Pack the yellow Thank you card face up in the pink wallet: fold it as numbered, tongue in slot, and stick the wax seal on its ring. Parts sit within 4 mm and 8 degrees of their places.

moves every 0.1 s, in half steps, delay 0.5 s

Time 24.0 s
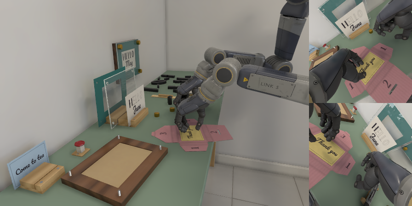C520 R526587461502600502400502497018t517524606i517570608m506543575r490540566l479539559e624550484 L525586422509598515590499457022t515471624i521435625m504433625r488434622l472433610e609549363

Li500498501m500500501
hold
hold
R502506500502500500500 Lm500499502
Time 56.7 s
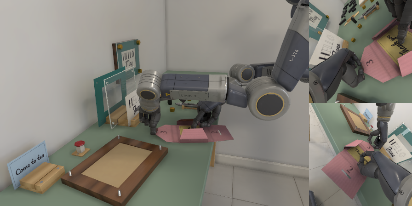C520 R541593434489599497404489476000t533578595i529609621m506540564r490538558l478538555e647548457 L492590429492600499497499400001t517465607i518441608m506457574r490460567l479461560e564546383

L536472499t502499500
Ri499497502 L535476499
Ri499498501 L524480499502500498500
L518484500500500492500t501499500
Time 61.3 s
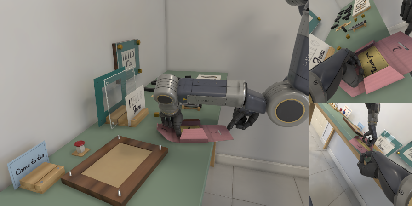C520 R573599441463592491410462479000t533578595i528609622m506540564r490538558l478538555e684529468 L514594428514599499497500400001t518465607i518442608m506457574r490460567l479461560e574549380

R443466501499500496500
R445472499502500487500
R447480500503502483500
R449488502505502483500
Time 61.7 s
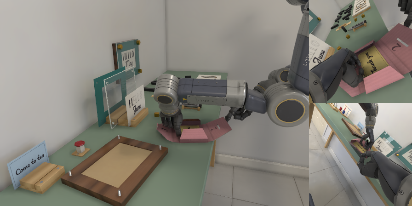C520 R567587441466594492409466478000t533578595i529609622m506540564r490538558l478538555e682530462 L514594428514599499497500400001t518465607i518441608m506457574r490460567l479461560e574549380

R451496502505500483500
R455504501504500481500
R462510502503500483500i499501500
R470514502502500487500
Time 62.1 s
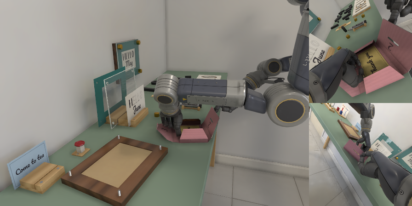C520 R556581441473596493406473478000t533578595i529610621m506540564r490538558l478538555e670539456 L514594428514599499497500400001t518465607i518441608m506457574r490460567l479461560e574549380

R480518502500500492500
R486518501
R492518500500500500500i499501499
R496518501501500504500 Li498494504
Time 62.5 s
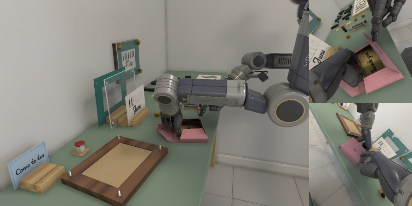C520 R547581441485599497404485478000t533578595i529610621m506540564r490538558l478538555e654547460 L514594428514599499497500400001t518465607i518441608m506457574r490460567l479461560e574549380

R500516500i500499500
R502516500499500504500
R506516501499500506500
R514512499499500506500i500498501e528490476
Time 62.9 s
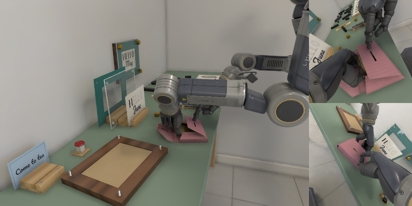C520 R543586442490599497403489477000t533578595i529611621m506540564r490538558l478538555e649549463 L514594428514599499497500400001t518465607i518441608m506457574r490460567l479461560e574549380

R514512499497500507500i500497501
R510514500i500496502
R508514500500500502500i500495502
R510510500
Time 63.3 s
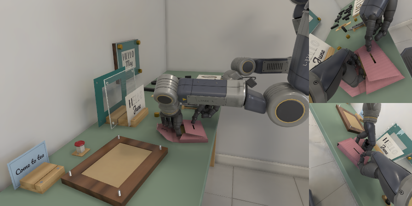C520 R543588442486599497404486477000t533578595i529612620m506540564r490538558l478538555e652548461 L514594428514599499497500400001t518465607i518441608m506457574r490460567l479461560e574549380

R510506500500500500500i500493503
R510506498i500492503
R508502498i500491503
R506498499i500490503
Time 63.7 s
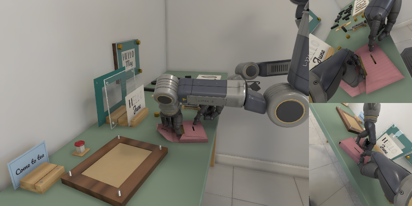C520 R545591442481598495404481478000t533578595i529614619m506540564r490538558l478538555e656546458 L514594428514599499497500400001t518465607i518441608m506457574r490460567l479461560e574550380

R502496500i500491503
Ri500492503
R500500502i500492503
Ri499494502
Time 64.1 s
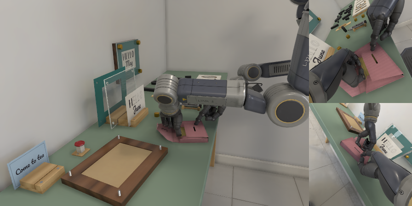C520 R546591442480598495405479478000t533578595i529614620m506540564r490538558l478538555e658545457 L514594428514599499497500400001t518465607i518441608m506457574r490460567l479461560e574550380

Ri499495502
Li498494504
hold
R500504500i499496501
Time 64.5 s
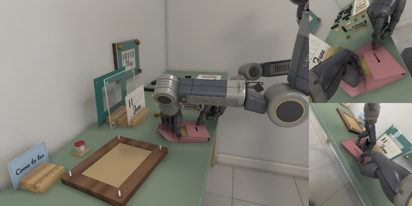C520 R547590442480598495405480478000t533578595i529608622m506540564r490538558l478538555e658545457 L514594428514599499497500400001t518465607i518441608m506457574r490460567l479461560e574550380

R498504500
R494504501
R494504501i500497501
hold
R500502502i499499501
Ri499500500
Ri499500500
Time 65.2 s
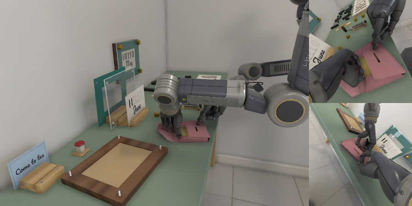C520 R546590441480598495405480478000t533578595i529608622m506540564r490538558l478538555e658546457 L514594428514599499497500400001t518465607i518441608m506457574r490460567l479461560e574550380

Ri499500500
Ri499500500
hold
Ri499500500
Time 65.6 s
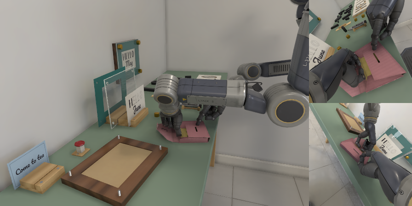C520 R546590441480598495405480478000t533578595i529607622m506540564r490538558l478538555e657546458 L514594428514599499497500400001t518465607i518441608m506457574r490460567l479461560e574550380

Ri500500501
Ri500500501
Ri500499500
Ri500501500
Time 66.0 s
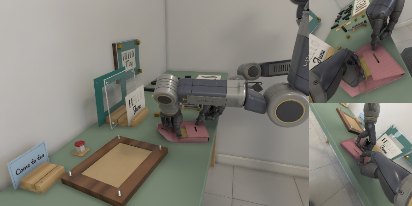C520 R546590441480598495405480478000t533578595i528609622m506540564r490538558l478538555e657546458 L514594428514599499497500400001t518465607i518441608m506457574r490460567l479461560e574550380

Ri500501499
R502500500i500498500
R504500499
L502502500
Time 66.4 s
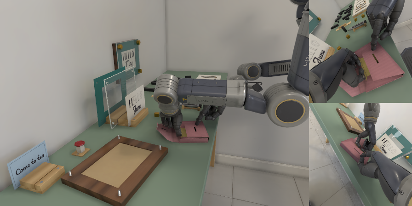C520 R546590442480598495405480478000t533578595i528610622m506540564r490538558l478538555e657546458 L514594428514599499497500400001t518465607i518441608m506457574r490460567l479461560e574550380

R502502502 L502492498
Ri500497501 L498474498i498494503
L490456500i499497501
Ri500496501 L462446502501500504500i501503498
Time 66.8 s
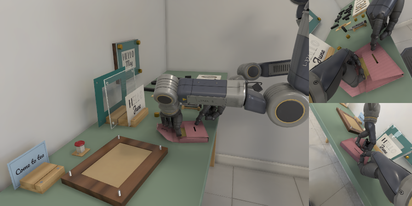C520 R546590442481598495405480478000t533578595i528612621m506540564r490538558l478538555e658546457 L514594428514599499497500400001t518465607i518441608m506457574r490460567l479461560e574550380

R504502499i500496502 L433452501501500506500i501506497
Ri500496502 L413476501500500508500i501505497e430470528
L409502502500500508500
L435530503500500502500
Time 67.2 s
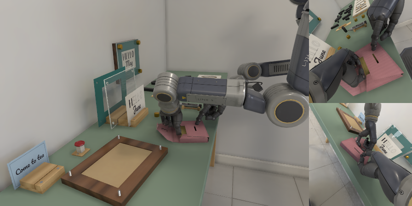C520 R546590442481598495405480478000t533578595i529611620m506540564r490538558l478538555e658545457 L513590428514599499497499400004t518465607i517435612m506457574r490460567l479461560e573549381

L465550499500500498500
L494544499498500492500
Ri499496501 L510520500500500488500
L522486500500500480500
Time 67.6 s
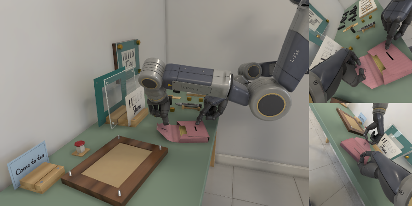C520 R546590442480598495405480478000t533578595i529610621m506540564r490538558l478538555e658545457 L498583428509600499497499400002t518465607i518440608m506457574r490460567l479461560e559543386

L533462500499500474500
Ri500496502 L538456498500500478500
L545460499499500486500t499499499
L549466498499500496500
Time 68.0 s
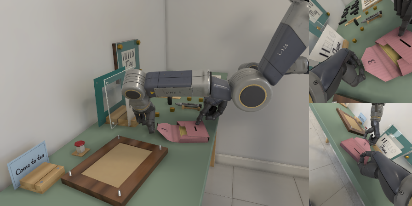C520 R546590442480598495405480478000t533578595i529610621m506540564r490538558l478538555e658545457 L492592429515599498497499400002t518465607i518441608m506457574r490460567l479461560e553540386

L553470498501500504500
L559480498500500512500t501500499i501502499r500500499l500500499
L563490500500500518500t501498499i501505498m500500498r500500497l500500498
L561502500500500520500t501497499m500500497l501500497
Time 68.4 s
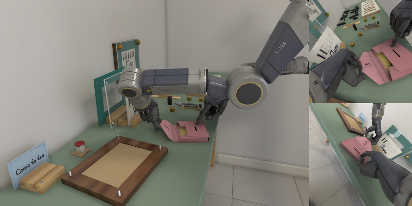C520 R546590442480598495405480478000t533578595i529610622m506540564r490538558l478538555e658545457 L500583428530595498496499400001t518465607i518441608m506457574r490460567l479461560e554540387

Ri499497501 L557510499502500522500t500501501i499499501m500500501r500500501l501500501
L549518498502500520500i499496501
L536522499500500518500i499496502
L524522499499500516500i499497501
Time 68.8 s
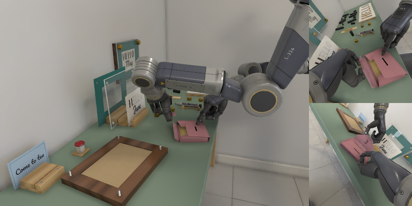C520 R547590442480598495405480478000t533578595i529609622m506540564r490538558l478538555e658545457 L510579428524597498497499400000t517464605i519442608m506457574r490460566l478461560e567547384

L516518501501500514500
Ri500498500 L512516500
L508514498
L504510499
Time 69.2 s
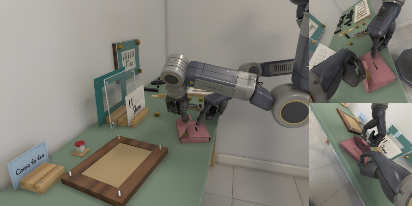C520 R547590441480598495405480478000t533578595i529609622m506540564r490538558l478538555e658545457 L520582428508600499497499400000t518464606i518442607m506457574r490460566l479461560e582551378

hold
Ri499497501
Ri499496501 Li500500501
Ri499496502
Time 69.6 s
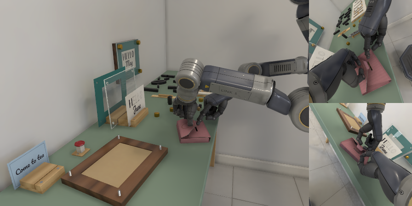C520 R547590441481598495405480478000t533578595i529609621m506540564r490538558l478538555e658545457 L523586428500600499497499400002t518465606i518440608m506457574r490460566l479461560e588551375

Ri499497502 L502502500
L502506500i500501500
L502508500
R502502502 L502508500
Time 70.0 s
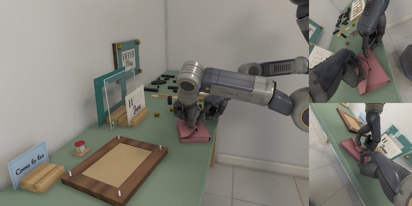C520 R547590441481598495405480478000t533578595i529609621m506540564r490538558l478538555e658545457 L523587428500600499497499400002t518465606i518440608m506457574r490460566l479461560e588551375

hold
hold
hold
Li500500499
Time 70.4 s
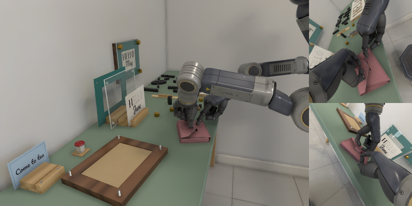C520 R547590441480598495405480478000t533578595i529609622m506540564r490538558l478538555e658545457 L524587428500600499497499400001t518465606i518441608m506457574r490460566l479461560e588551375

Ri500497501
hold
Li500501500
Ri499498500
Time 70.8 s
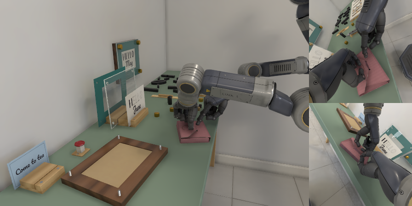C520 R547590442480598495405480478000t533578595i529610622m506540564r490538558l478538555e658545457 L524588428500600499497499400001t518465606i518441608m506457574r490460566l479461560e588552375

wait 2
R500500500i499497501
R498500500i499496501 Li500500501
R496502501
R496502501i499498501
L500500500
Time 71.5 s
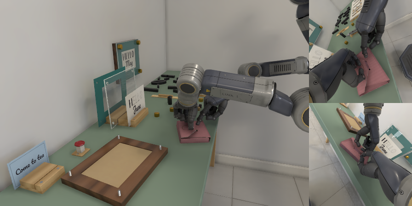C520 R547590442481598495405480478000t533578595i529610621m506540564r490538558l478538555e658545457 L524588428500600499497499400001t518465606i518441607m506457574r490460566l479461560e588552375

hold
R500502502 L500502500
Ri499497501 L500504500i499500500
hold
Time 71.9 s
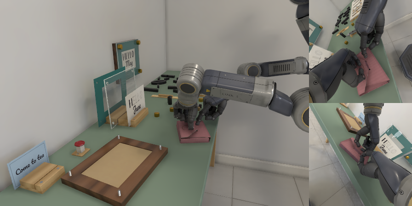C520 R546590441481598495405480477000t533578595i529608621m506540564r490538558l478538555e657546458 L524588428500600499497499400001t518465606i518441608m506457574r490460566l479461560e588551375

R502502500 L502502500
L502502500
R504502501i499498502 L502502500
L502502500
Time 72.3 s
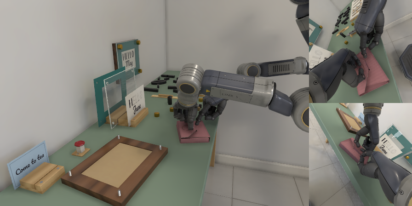C520 R546590442480598495405480477000t533578595i529609621m506540564r490538558l478538555e657546458 L523589428500600499497499400001t518465606i518442608m506457574r490460566l479461560e588551375

Ri499499501
Ri500499500 L502504500i500499500
R500500500 L502506500
Ri499500500 Li499499500
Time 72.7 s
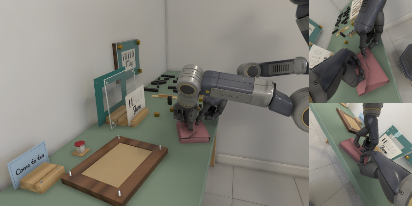C520 R546590442480598495405480478000t533578595i529609622m506540564r490538558l478538555e657546458 L523589428500600499497499400001t518465606i518442608m506457574r490460566l479461560e588551375

Ri499499500
Li499499501
hold
hold
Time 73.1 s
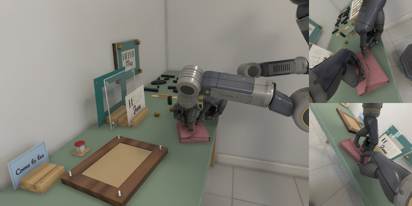C520 R546590442481598495405480478000t533578595i529609622m506540564r490538558l478538555e657546458 L523589428500600499497499400001t518465606i518442607m506457574r490460566l479461560e588551375

R502494502 L502498498i499499502
R502486502 L502490498
R504476499i500501500 L502482500
R506472499i501501500 L502476500
R506480499 L502482500i500501499
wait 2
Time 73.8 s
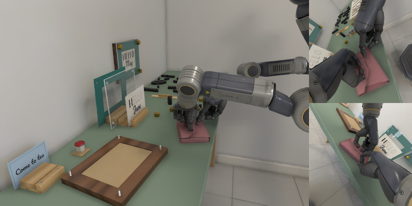C520 R546589442481598495405480478000t533578595i528609622m506540564r490538558l478538555e657546458 L523589427501600499497499400001t518465606i518441608m506457574r490460566l479461560e588552375

hold
R501488504 L500480500t500508501i499491500
R504474511500498498500 L496460499500498500500t499515501i498484500
R509462533501496496500 L475446489500490502500t498514500
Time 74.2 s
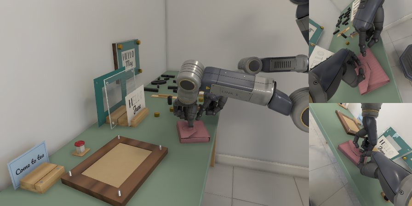C520 R547585442481598495404481478000t533578595i529610622m506540564r490538558l478538555e658545457 L523586427500600499497499400001t518465606i518441608m506457574r490460566l479461560e588551375

R513456556503492495500 L453446479500480502500t499509500
R517458584503488493500 L426462468500470500500t500504499
R521464604502484491500 L408482459502464500500
R523468605502484491500 L395490454502458502500
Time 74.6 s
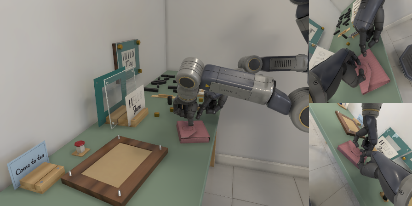C520 R547582443482598495404481477000t533578595i529610622m506540564r490538558l478538555e657546458 L523581427500600499498499400013t517473607i517433608m506457574r490460566l479461560e586551376

R521470596502486491500 L391492453500456502500
R516478570503490493500 L389492453500456502500
R511488545501494496500 L387492457500454502500
R506496521 L385492468500452502500
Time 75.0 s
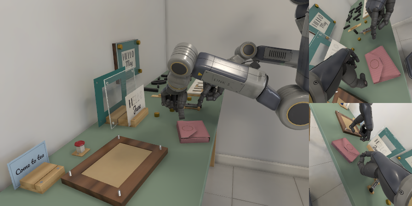C520 R550574460487599496406486469000t533578595i529610622m506540564r490538558l478538555e653547459 L508573421500600500518500402026t517482606i516425608m506457574r490460566l479461560e578550379

R504498507 L383494475501452504500
L382494479501452504500
L382494481501450504500
L380494483501450504500
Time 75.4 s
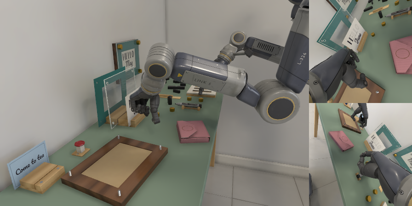C520 R554569476491600496408491461000t533578595i529610622m506540564r490538558l478538555e645550461 L483572411500600501550501413026t517482606i516425608m506457574r490460566l479461560e565546382

L385496484501452504500
L405504486500462502500
L431518489500472502500
L460538494499482504500
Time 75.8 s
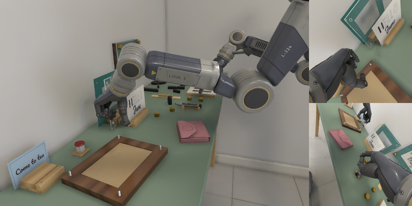C520 R554569477492600496408491461000t533578595i529610622m506540564r490538558l478538555e644550461 L457571406499600501578502437026t517482606i516425608m506457574r490460566l479461560e550539386

L485550499499492504500
L498546500
L502532502
L504516501
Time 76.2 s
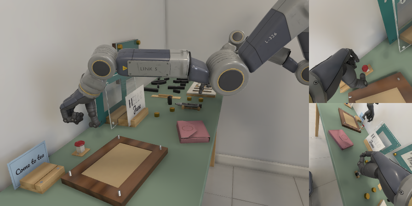C520 R554569477492600496408491461000t533578595i529610622m506540564r490538558l478538555e645550461 L434573403498600502593502463026t517482606i516425608m506457574r490460566l479461560e537527387

hold
L502498500500498500500
hold
L502498502500500500500
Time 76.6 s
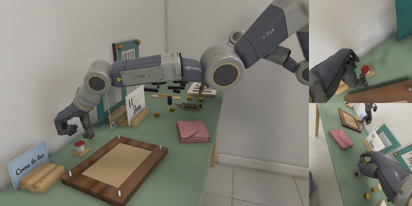C520 R554569477492600496408491461000t533578595i529610622m506540564r490538558l478538555e645550461 L433582403497600501594503465026t517482606i516425608m506457574r490460566l479461560e535526386

L504500501
L504508499
L504518499
L502522500
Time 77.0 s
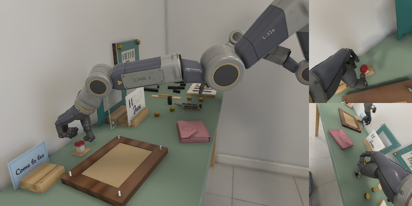C520 R554569477492600496408491461000t533578595i529610622m506540564r490538558l478538555e645550461 L433582403497600501594503466026t517482606i516425608m506457574r490460566l479461560e536526386

L502518502
hold
L502500500
L502498500t500497500i501505499
Lt500496500
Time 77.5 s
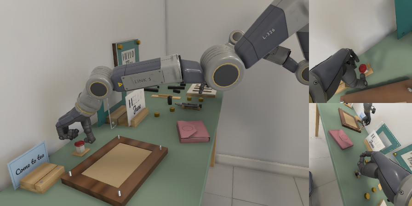C520 R554569477492600496408491461000t533578595i529610622m506540564r490538558l478538555e645550461 L433585403497600501594503465026t517482606i516425608m506457574r490460566l479461560e535526386

Li501505500
Lt500497500i500505500
Li500505500
Lt500497500i500502500
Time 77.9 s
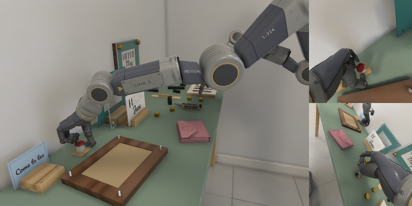C520 R554569477492600496408491461000t533578595i529610622m506540564r490538558l478538555e645550461 L433587403497600501594503465026t517482606i516425608m506457574r490460566l479461560e535525385

Lt501497500i500499500
Lt501500500i500502500
Lt500498499i501505498m500500498r500500498l500500498
Lt500496498i501507497m500500497r500500497l500500497
